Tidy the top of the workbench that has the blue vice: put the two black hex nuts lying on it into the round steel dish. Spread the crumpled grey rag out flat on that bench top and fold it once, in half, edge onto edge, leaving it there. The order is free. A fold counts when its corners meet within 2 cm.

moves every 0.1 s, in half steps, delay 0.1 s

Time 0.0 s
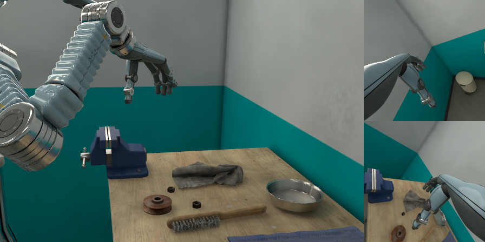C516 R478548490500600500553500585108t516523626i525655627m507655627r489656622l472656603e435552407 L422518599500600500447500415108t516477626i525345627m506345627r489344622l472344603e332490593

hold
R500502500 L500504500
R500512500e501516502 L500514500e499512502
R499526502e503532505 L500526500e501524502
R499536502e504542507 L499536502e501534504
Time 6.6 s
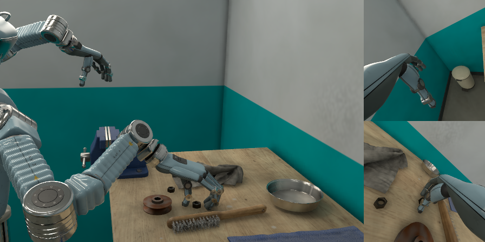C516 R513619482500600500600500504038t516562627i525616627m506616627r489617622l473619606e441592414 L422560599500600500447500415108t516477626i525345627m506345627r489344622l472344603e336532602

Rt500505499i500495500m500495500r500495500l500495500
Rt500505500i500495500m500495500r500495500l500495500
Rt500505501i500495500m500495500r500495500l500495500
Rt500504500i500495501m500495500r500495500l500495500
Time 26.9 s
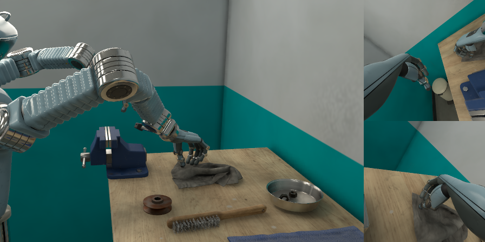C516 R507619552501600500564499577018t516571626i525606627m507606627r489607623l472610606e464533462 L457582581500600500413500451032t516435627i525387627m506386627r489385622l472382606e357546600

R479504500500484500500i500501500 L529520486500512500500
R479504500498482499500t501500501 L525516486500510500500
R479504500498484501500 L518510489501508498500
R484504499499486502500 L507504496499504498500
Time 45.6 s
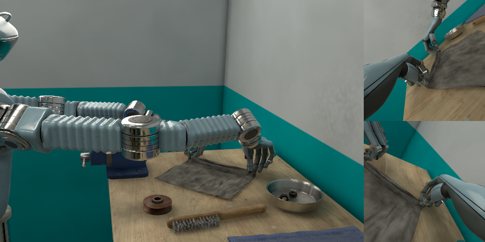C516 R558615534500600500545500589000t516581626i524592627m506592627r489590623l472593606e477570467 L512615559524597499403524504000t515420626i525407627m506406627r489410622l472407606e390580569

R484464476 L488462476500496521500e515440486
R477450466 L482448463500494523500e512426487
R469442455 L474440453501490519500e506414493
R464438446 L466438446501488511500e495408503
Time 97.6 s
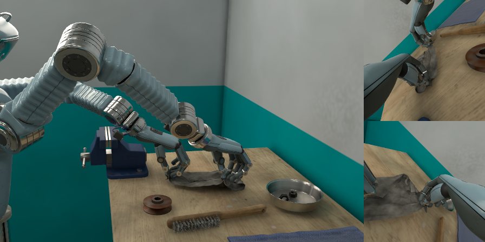C516 R534606499500600500585500553000t516583625i524591628m507592628r489590622l472593607e448518449 L494611518501600500400501500000t515421626i524407627m506408626r489410623l472407607e394557562

R492468483 L473438498499502496500e481426513
R494474486 L478452498499502496500
R495482490 L484468497
R497492495 L492486500
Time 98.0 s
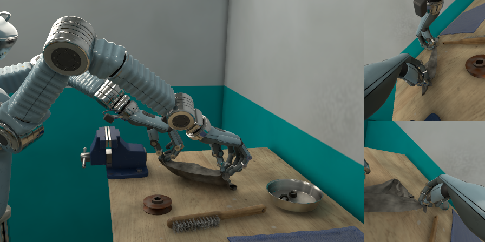C516 R533600496500600500585500553000t516583625i524591628m507592628r489590622l472593607e444516447 L490600518504600500400504501000t515421626i524407627m506408626r489410623l472407607e390546565

hold
L498498499
R500498500
hold
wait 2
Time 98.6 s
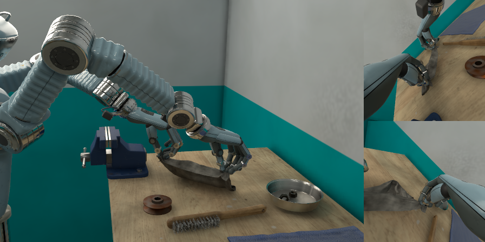C516 R533600495500600500585500553000t516583625i524591628m507592628r489590622l472593607e444516447 L490600518504600500400504501000t515421626i524407627m506408626r489410623l472407607e390546565

R498498499
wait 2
R500498500
hold
R499492498500498500500 L496492499501502498500
R497480495500494500500 L494480498500502494500
R496462493500490500500 L493462496500502492500
R493442489500486500500 L488444492500502487500
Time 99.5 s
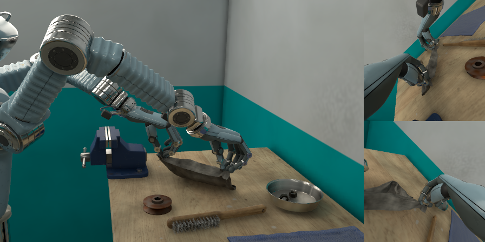C516 R532597495500600500583500556000t516583625i524591628m507592628r489590622l472593607e442515445 L489597517507600500400507502000t515421626i524407627m506408626r489410623l472407607e389544566

R492426483500484500500 L484428489499502483500
R491412481500482500500e471496477 L483414487499502483500
R489406480500486500500e471496479 L484408485500502485500
R487406480500492500500e474502476 L484408483499502489500
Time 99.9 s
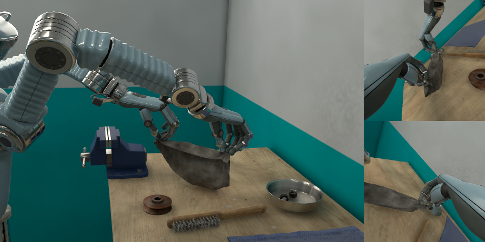C516 R531583492500600500576500564000t516583625i524591628m507592628r489590622l472593607e437514442 L487582515517598499402517503000t515421626i524407627m506408626r489410623l472407607e386538568

R487410480500496500500e481512467 L486414483500502492500
R489418480e486518469 L488422484500500494500
R492436483e492514479 L491438487
R495456490498502499500e496508486 L494456492
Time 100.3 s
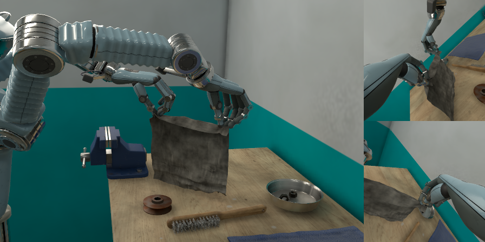C516 R528563488500600500574500567000t516583625i524591628m507592628r489590622l472593607e433516435 L485563511524597499403524504000t515420626i524407627m506408626r489410623l472407607e382529567

R497474495e498504493 L497474497501500498500
R499488498 L496490499
L498498501
hold
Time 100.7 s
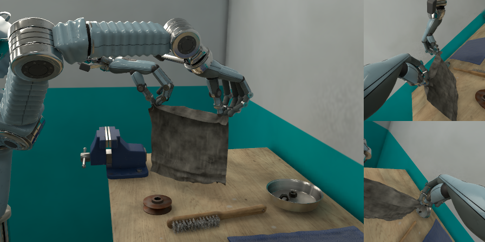C516 R528557486500600500574500567000t516583625i524591628m507592628r489590622l472593607e432517434 L484557510525597499403525504000t515420626i524407627m506408626r489410623l472407607e381526565

hold
hold
hold
hold
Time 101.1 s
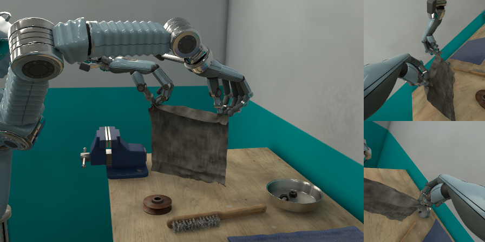C516 R528557486500600500574500567000t516583625i524591628m507592628r489590622l472593607e432517434 L484557510525597499403525504000t515420626i524407627m506408626r489410623l472407607e381526565

hold
hold
hold
hold
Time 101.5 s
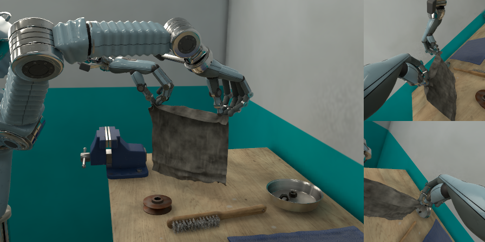C516 R528557486500600500574500567000t516583625i524591628m507592628r489590622l472593607e432517434 L484557510525597499403525504000t515420626i524407627m506408626r489410623l472407607e381526565

hold
hold
hold
hold
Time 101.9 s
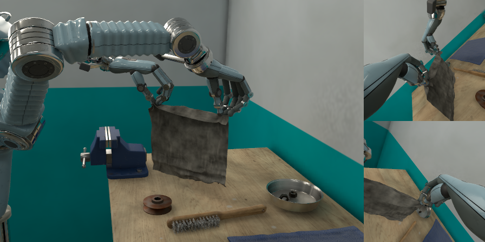C516 R528557486500600500574500567000t516583625i524591628m507592628r489590622l472593607e432517434 L484557510525597499403525504000t515420626i524407627m506408626r489410623l472407607e381526565

hold
hold
hold
hold
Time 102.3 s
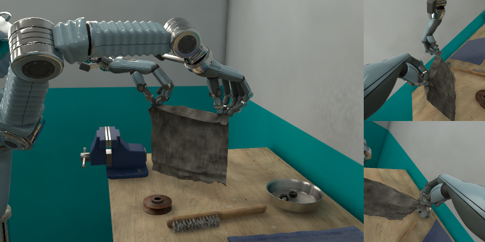C516 R528557486500600500574500567000t516583625i524591628m507592628r489590622l472593607e432517434 L484557510525597499403525504000t515420626i524407627m506408626r489410623l472407607e381526565

hold
hold
hold
hold
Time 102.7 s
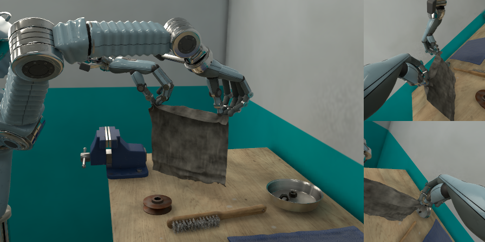C516 R528557486500600500574500567000t516583625i524591628m507592628r489590622l472593607e432517434 L484557510525597499403525504000t515420626i524407627m506408626r489410623l472407607e381526565

hold
hold
hold
hold
hold
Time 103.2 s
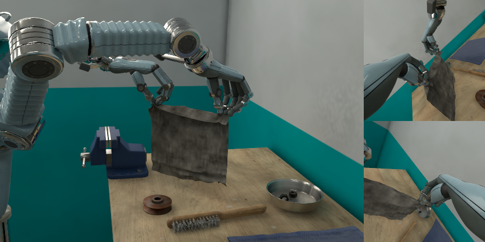C516 R528557486500600500574500567000t516583625i524591628m507592628r489590622l472593607e432517434 L484557510525597499403525504000t515420626i524407627m506408626r489410623l472407607e381526565

hold
hold
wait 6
R499512498 L496512499499500502500
R497528497 L495528496
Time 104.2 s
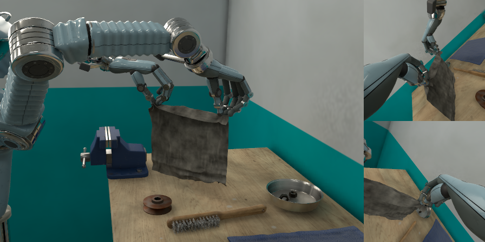C516 R527558486500600500574500567000t516583625i524591628m507592628r489590622l472593607e432517433 L484558510525597499403525504000t515420626i524407627m506408626r489410623l472407607e381526566

R502546501 L498548501501500504500
R508560509e513516491 L505562512501500504500
R518562530 L518564532501500504500
R529554550 L526556552501500504500
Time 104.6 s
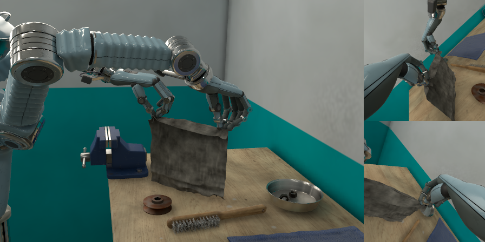C516 R529568487500600500574500567000t516583625i524591628m507592628r489590622l472593607e433519432 L485568511523597499403523504000t515420626i524407627m506408626r489410623l472407607e383530567

R534544562500500500500 L533546564501500504500
R537540565 L536542569501500504500
R538542563 L535544567500500506500
R536546563 L535548565500500508500
